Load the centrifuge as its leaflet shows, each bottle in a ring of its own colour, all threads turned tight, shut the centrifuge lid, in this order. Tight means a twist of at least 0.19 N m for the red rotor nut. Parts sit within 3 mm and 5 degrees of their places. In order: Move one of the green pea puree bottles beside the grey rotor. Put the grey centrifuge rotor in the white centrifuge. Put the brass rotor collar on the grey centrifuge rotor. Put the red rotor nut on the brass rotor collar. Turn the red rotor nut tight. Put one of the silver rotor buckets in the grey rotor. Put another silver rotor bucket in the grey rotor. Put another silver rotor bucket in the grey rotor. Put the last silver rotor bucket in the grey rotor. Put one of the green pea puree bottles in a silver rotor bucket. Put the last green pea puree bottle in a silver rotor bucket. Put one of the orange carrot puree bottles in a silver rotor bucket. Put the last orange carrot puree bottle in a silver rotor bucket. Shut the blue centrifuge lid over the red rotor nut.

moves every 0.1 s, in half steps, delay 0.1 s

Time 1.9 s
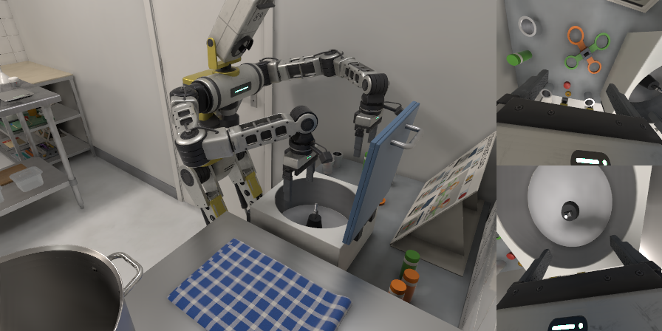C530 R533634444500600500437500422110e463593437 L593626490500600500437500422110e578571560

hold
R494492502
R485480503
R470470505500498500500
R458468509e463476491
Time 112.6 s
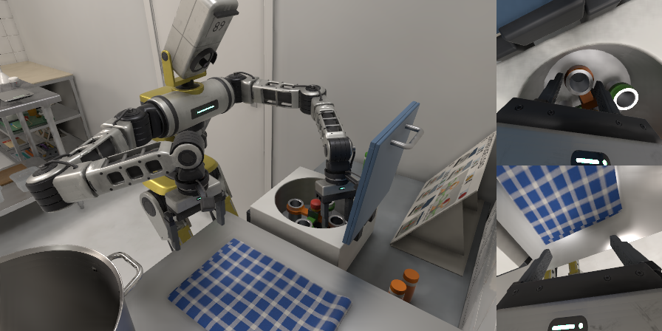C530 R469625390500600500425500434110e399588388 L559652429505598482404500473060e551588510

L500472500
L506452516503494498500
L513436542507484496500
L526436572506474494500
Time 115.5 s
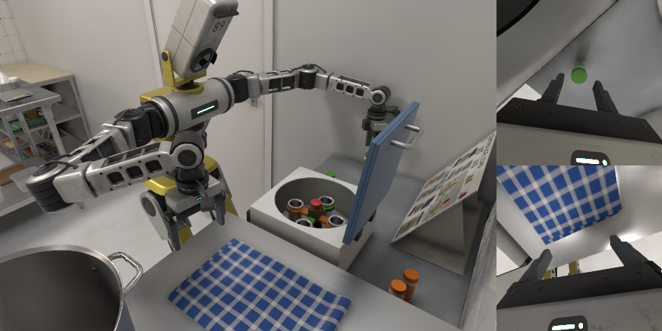C530 R469625390500600500424500434110e399589388 L617650534500600500501500400051e556587573

L500546500e504508492
L498542501
L498530501
L500516500500498500500
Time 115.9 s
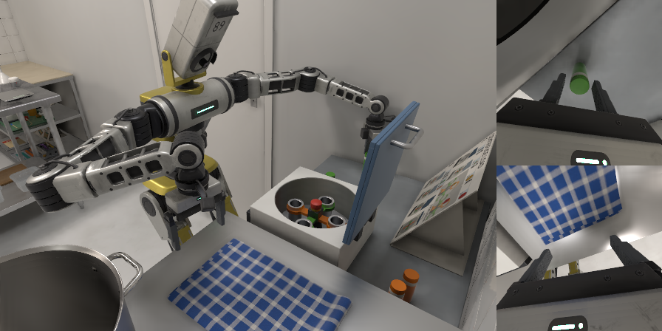C530 R469625390500600500425500434110e399588388 L617660534500600500501500400051e557589571

hold
L502500499500500500500
hold
hold
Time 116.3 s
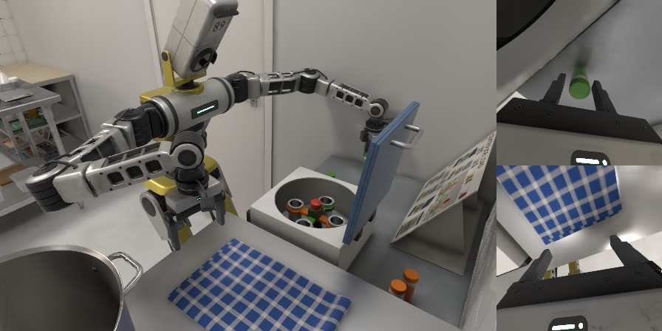C530 R469625390500600500424500434110e399588388 L617662534500600500502500400051e557590571

L500500500500500500460
L500500500500500500460
L500500500500500500467
hold
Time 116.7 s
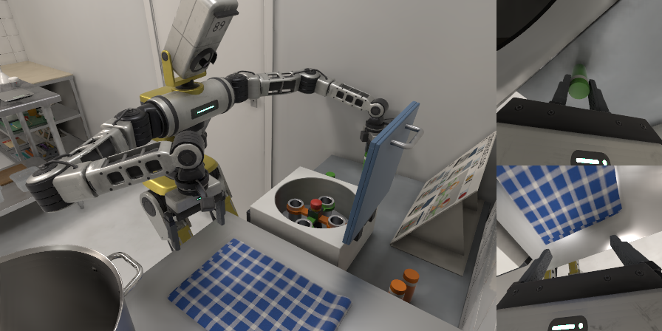C530 R469625390500600500424500434110e399588388 L617662534500600500502500400033e557590571

L500496500
L498484497500502500500
L491468489500504500500
L475458466500512500500
L459452443500522500500
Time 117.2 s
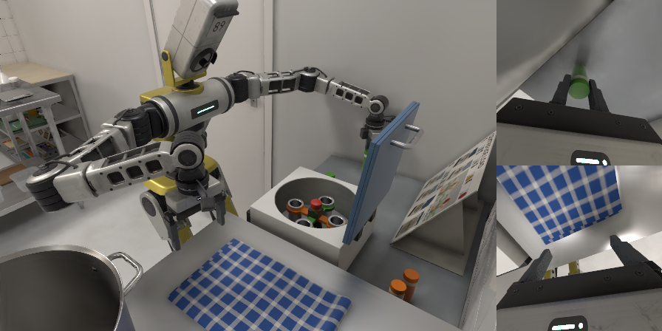C530 R469625390500600500425500434110e399588388 L616658533500600500500500400033e557589572

L444446424501528502500
L436444415501532502500e502476489
L434446409500534500500e508474476
L434448409498534501500e507474471
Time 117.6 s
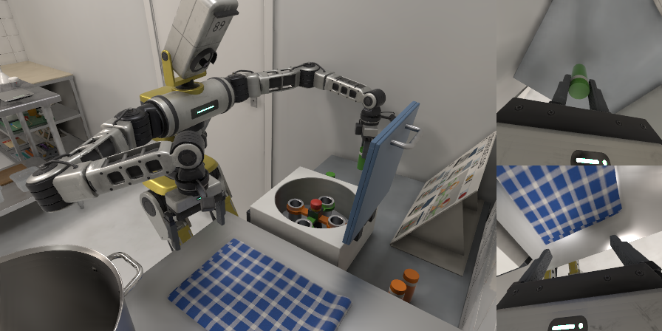C530 R469625390500600500424500434110e399588388 L603646516500600501478501403033e557585571

L433448407498534501500
L432448409501534502500
L432448409501534502500
L433450407500532500500
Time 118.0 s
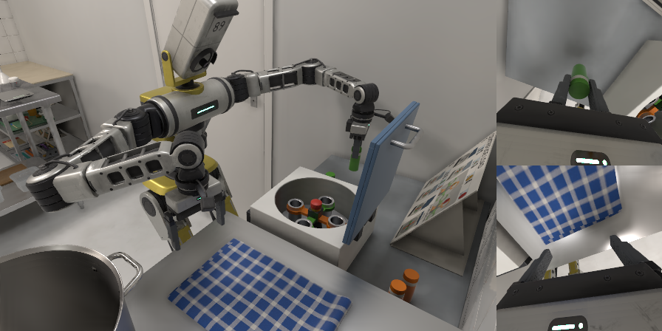C530 R469625390500600500424500434110e399588388 L589634496500600501454501411033e559580563

L433450407500532500500e503470433
L432452409500534500500e500470428
L431456407498534501500e497474423
L432464406498534501500e492478416
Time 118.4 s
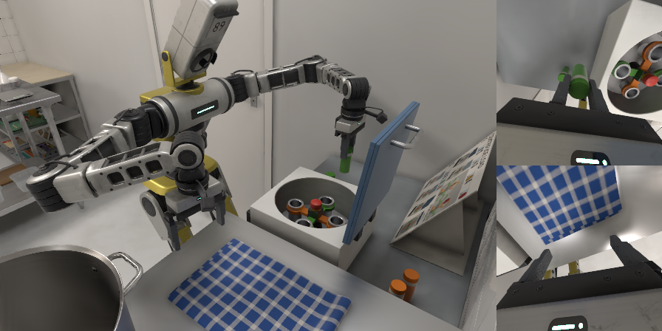C530 R469625390500600500425500434110e399589388 L576625479501600501435501424033e560574548

L434486409500532500500
L440510417500530500500
L451534434498524501500
L465548451498516501500
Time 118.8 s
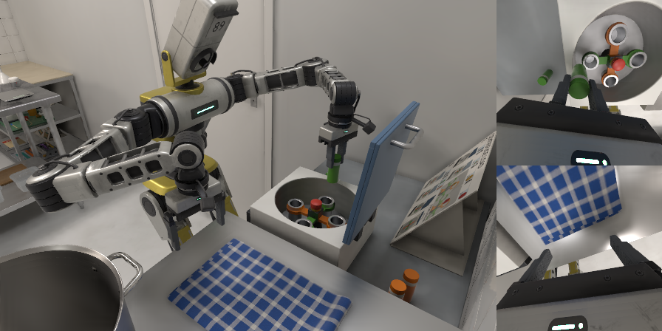C530 R469625390500600500424500434110e399588388 L560623457500600501417501444033e557572531

L482544473498508501500
L492532488498504501500
L496516498
hold
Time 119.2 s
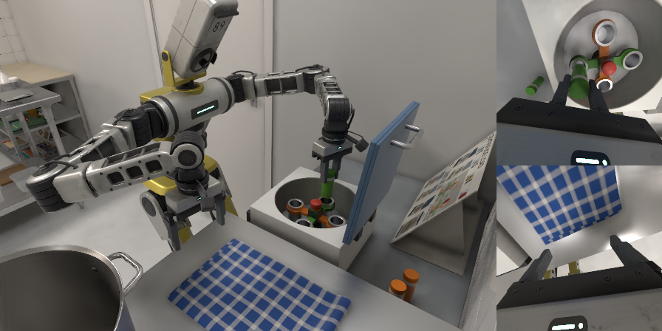C530 R469625390500600500425500434110e399588388 L556630452499600500414500448033e557576524

hold
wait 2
L503498501
hold
hold
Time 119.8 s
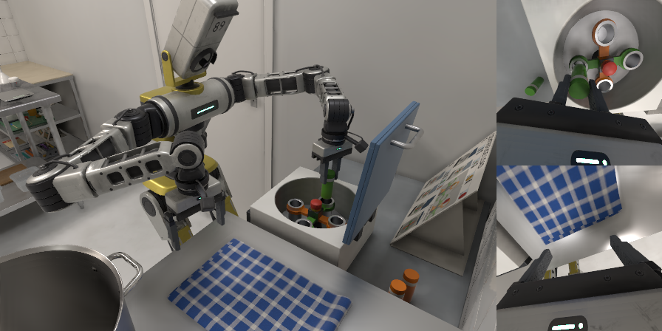C530 R469625390500600500424500434110e399588388 L556631452499600500414500449033e557576524

hold
L500512500501500497500
L500526500e501506497
L500536500502500499500e501510497
L500540500e501516494
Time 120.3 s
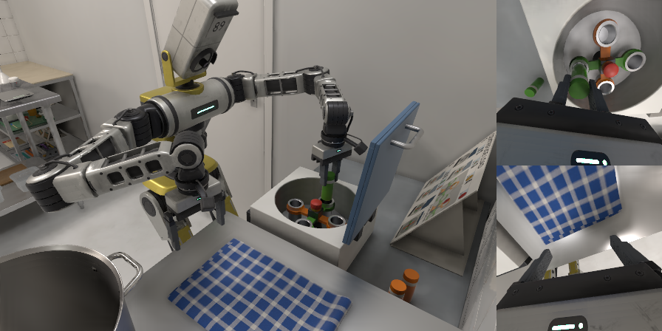C530 R469625390500600500424500434110e399588388 L556634452501600500414501449033e557577524

L500548500e501518494
L500552500
L500546500
L500536500
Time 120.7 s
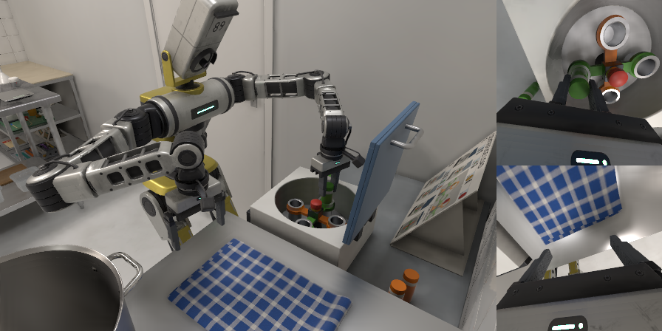C530 R469625390500600500424500434110e399589388 L557644452501600501414501449033e557581523

L500520500
hold
hold
hold
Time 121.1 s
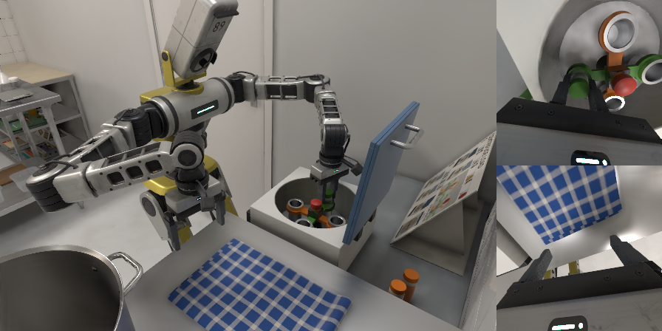C530 R469625390500600500424500434110e399589388 L556649452501600501414501449033e557584523

L500500500500500500517
hold
hold
hold
L500490500
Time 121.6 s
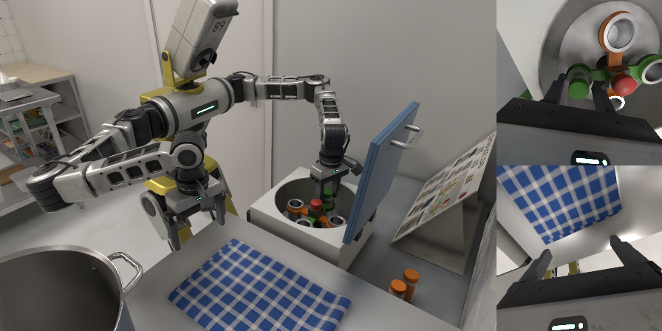C530 R469625390500600500425500434110e399589388 L556649452501600501414501449050e557584523

L500474500
L501456504
L503442512
L507442532500498500500
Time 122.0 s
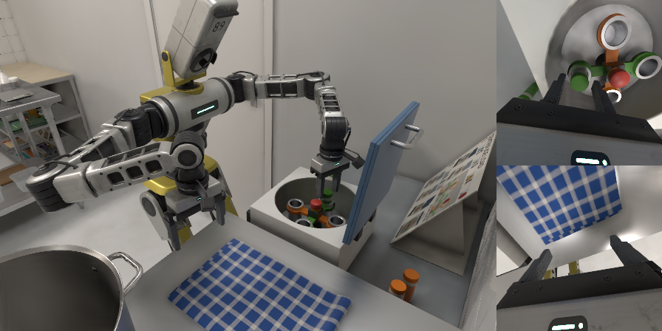C530 R469625390500600500425500434110e399589388 L556643452501600501414501449050e557581524

L514456558500496500500
L525476584500494500500e514488587
L532496606499492503500e512496608
L534514616498490504500e506508616
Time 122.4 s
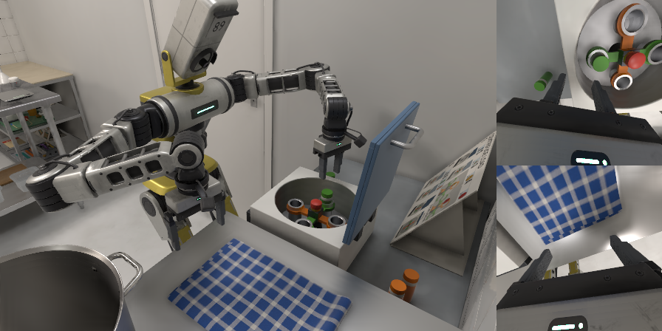C530 R469625390500600500425500434110e399588388 L561634467501600500416501446050e559577536

L533534615499490503500e497518615
L528546604501492502500
L523554588503492501500
L517550565502494499500
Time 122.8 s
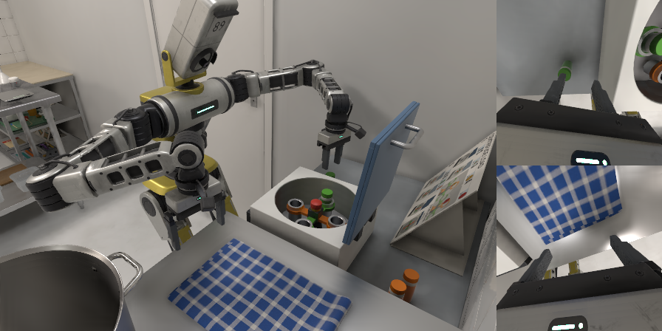C530 R469625390500600500425500434110e399588388 L568641491499600499420499440050e559580560

L511540538
L505526518502498499500
L502514506
hold
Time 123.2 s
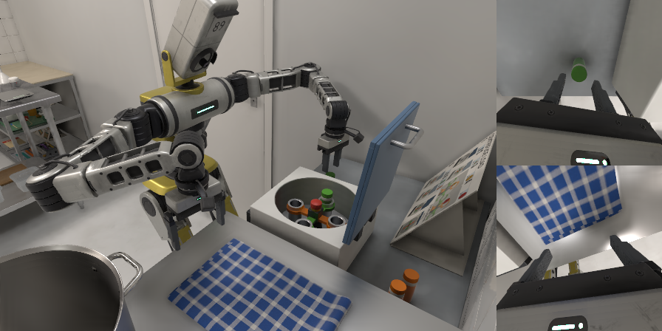C530 R469625390500600500424500434110e399588388 L570649498500600500422500438050e558584569

hold
hold
L502512499
L503526498
L502542499
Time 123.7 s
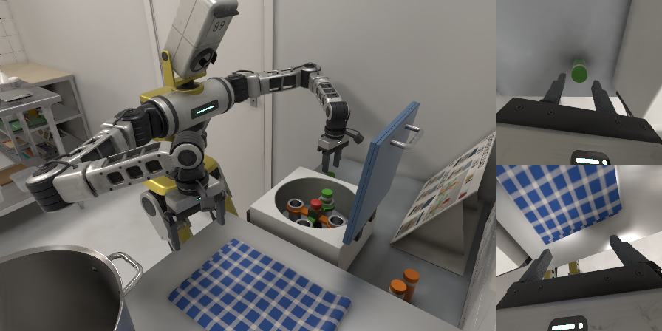C530 R469625390500600500424500434110e399588388 L570650498500600500422500438050e558585569

L502548499
L500542500
L500530500
L500516500
